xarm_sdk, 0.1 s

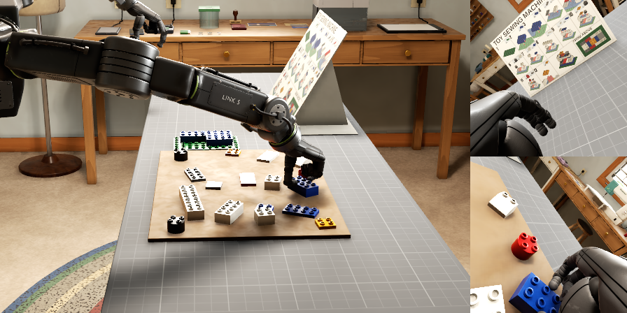R 649 -348 22, 4 1 -100, 97 23 4, 16, tips 14 18 91, 14 58 92, 5 37 57, -8 34 52, -18 34 47. L 483 339 203, 0 0 -100, -100 1 0, 44, tips 13 -11 104, 20 -67 105, 5 -67 105, -9 -34 55, -18 -32 50. Base. Camera 75 -1644 565, 30 90 -32, 95 -31 0
right.set_servo_cartesian([649.0, -348.1, 21.8, 177.7, -0.1, 103.5])
right.set_gripper_position(171)
right.move_thumb(14.0, 18.4, 91.0)
right.move_index(14.4, 57.8, 91.9)
right.move_middle(5.2, 36.6, 57.1)
right.move_ring(-8.4, 34.0, 51.7)
right.move_little(-17.7, 33.9, 46.7)
left.set_servo_cartesian([483.0, 339.0, 202.7, 180.0, -0.2, -90.3])
left.set_gripper_position(461)
left.move_thumb(13.2, -10.9, 104.2)
left.move_index(20.2, -67.1, 105.5)
left.move_middle(5.4, -67.3, 105.1)
left.move_ring(-8.6, -34.1, 55.3)
left.move_little(-17.9, -32.4, 49.6)
base.move(0.0, 0.0, 0.0)

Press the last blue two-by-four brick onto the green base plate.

right.set_servo_cartesian([649.7, -348.0, 23.5, 177.6, -0.1, 103.5])
right.set_gripper_position(15)
right.move_thumb(13.8, 24.3, 89.0)
right.move_index(15.4, 49.7, 88.9)
right.move_middle(5.2, 36.7, 54.3)
right.move_ring(-8.4, 34.0, 50.5)
right.move_little(-17.7, 33.8, 44.8)
left.set_servo_cartesian([483.1, 338.8, 202.7, 180.0, -0.2, -90.3])
left.set_gripper_position(462)
left.move_thumb(13.1, -11.1, 104.2)
left.move_index(20.1, -67.5, 105.5)
left.move_middle(5.4, -67.4, 105.1)
left.move_ring(-8.7, -34.2, 54.9)
left.move_little(-17.6, -32.5, 49.0)
base.move(0.2, -0.3, 0.0)
